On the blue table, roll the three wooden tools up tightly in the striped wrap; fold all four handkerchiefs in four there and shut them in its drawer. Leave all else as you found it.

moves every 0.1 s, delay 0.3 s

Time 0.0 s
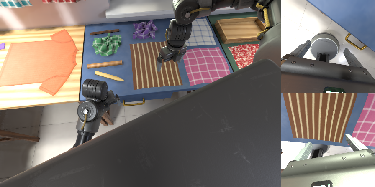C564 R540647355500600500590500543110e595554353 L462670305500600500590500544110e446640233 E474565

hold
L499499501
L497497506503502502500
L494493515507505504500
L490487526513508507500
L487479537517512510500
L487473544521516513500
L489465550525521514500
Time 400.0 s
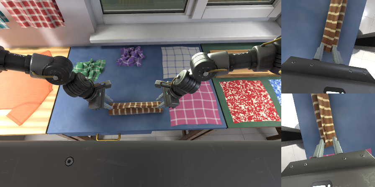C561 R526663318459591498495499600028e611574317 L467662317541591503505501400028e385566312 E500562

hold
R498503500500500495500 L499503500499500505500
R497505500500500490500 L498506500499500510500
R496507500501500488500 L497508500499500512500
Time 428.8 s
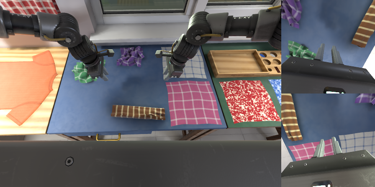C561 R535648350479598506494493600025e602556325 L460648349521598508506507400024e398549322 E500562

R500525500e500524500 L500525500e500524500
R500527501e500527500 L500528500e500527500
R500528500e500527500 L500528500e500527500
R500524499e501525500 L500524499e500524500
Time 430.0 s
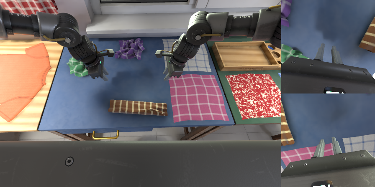C561 R535648350479598506494493600025e602556325 L460648349521597508506507400024e398548322 E500562

R484500517500501499496 L502500519
R477500525501501498500 L504500528500500501496
R473501529501501498495 L504501532500500501500
R472500531501501498500 L504501534501501502495
R472500530501501498497 L504500533
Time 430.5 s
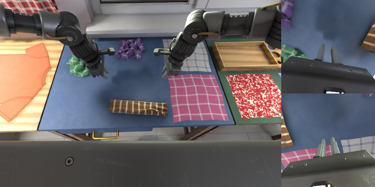C561 R532648353479598506494493600017e598556326 L461648353520598508506507400021e400549323 E500562

R474500528501501498500 L505500530501501502497
R476500526501501498500 L505500528
R479501523501501498500 L505501524501500502500
R482502521501500498500 L504502522
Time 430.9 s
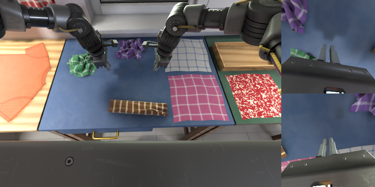C561 R522648365482598507495492600008e582556330 L462648366518598508505508400012e408549326 E500562

R483503519501500498500 L504503519
R484503518501500498497 L504503519500500501497
R484504517500501498500 L505504517500500502500
R485505516 L505504517
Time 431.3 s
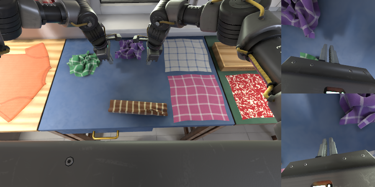C561 R513649374485599507496492600008e566557330 L464649376516598509504508400008e417551328 E500562

R486505515501500498497 L504505515
R489504513501500498500e455513484 L503504513500499501500
R491504510e460515484 L503503510
R493501509e470514486 L503502508
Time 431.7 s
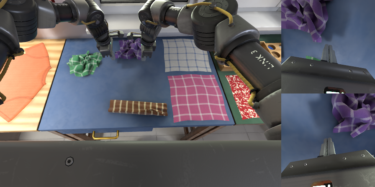C561 R507650381487599507496492600001e548560328 L466650383515599509504508400000e426553330 E500562

R495500505
hold
L500500500
hold
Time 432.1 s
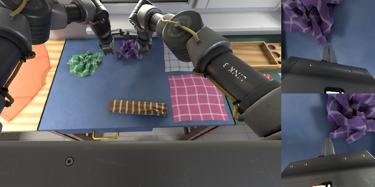C561 R503652386489599508496492600000e533566322 L467652387514599509505508400000e433556331 E500562

hold
R500504502502500500500 L501503501
R499507504503500501500e506501502 L501506503
R498509505504500501500e508501503 L502509504
R499508505504500501500e508501503 L502508505
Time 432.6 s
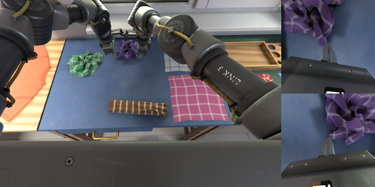C561 R502652386489599508496491600000e531566322 L467652388514599509505508400000e433556330 E500562

R498508504503500501500e504504501 L502508505
R498506504502500501500e499506498 L502506505
R498505503 L501505504
R498504502501500500500 L502504503
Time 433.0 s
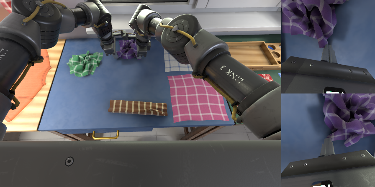C561 R502655388488598513496486599000e533567322 L468655389514599509505508400000e437559330 E500562

R499504501 L500504502
R500503500 L500503501
L500502500
hold
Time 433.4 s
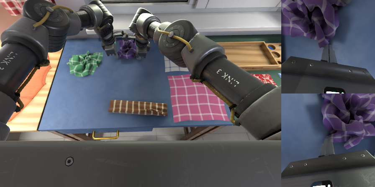C561 R501657389487598515496485599000e532570321 L469657391514599509505508400000e441562330 E500562

hold
hold
R501502499 L499502499
R504503497 L498502497
R508503495 L496502494500500501500
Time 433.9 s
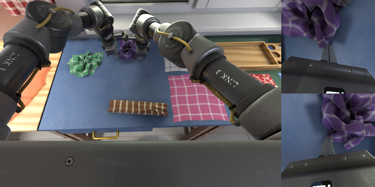C561 R501658389487598515496484599000e532570321 L469658391514599509505508400000e441563330 E500562

R513503493499500500500 L494502491
R516503492498500499500 L493502488499500501500
R518503490 L493502486
R518503489498500499500 L493502484498500501500
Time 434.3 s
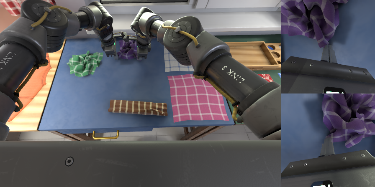C561 R503658388487598515496484599000e535569323 L468658390513599509505509401000e439562330 E500562

R517503488498500499500 L493502484e484492501
R515503488498500499500 L495502484
R514503488498500499500 L495502484499500501500
R512503488498500499500 L497502484
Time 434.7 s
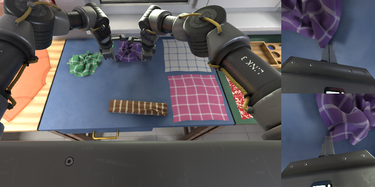C561 R509658385488598513496486599000e548564328 L465658385512599508505508400000e432560330 E500562

R510503487497500499500 L498502483
R509503486 L498502482498500500500
R509503485498500499500 L498502482
R508503485498500499500 L498502482
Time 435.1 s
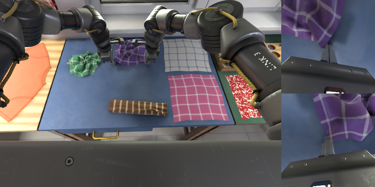C561 R514658380489599511496488599000e556562330 L464658379511599508505507400000e426557330 E500562

R507503486497500499500 L499502483499500501500
R507503487 L499502484
R506503490 L499502487
R505503492499500500500 L499502490
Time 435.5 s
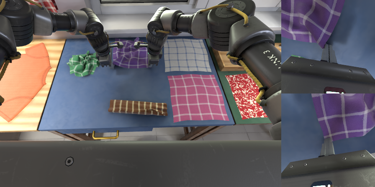C561 R517658375490599509496491599000e562561330 L463658372511599507505506400001e420556329 E500562

R503503495 L500502494499500500500
hold
hold
hold
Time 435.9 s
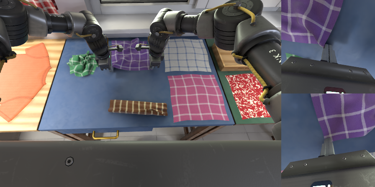C561 R519658371490599507496492600000e566561331 L463658367510599506505506400001e417555329 E500562

hold
R501503494499500499500 L498502495
R501503490 L496502490
R501502486499500500500 L494502486
R501502484499500500500 L493502485
R502502483498500500500 L494502483
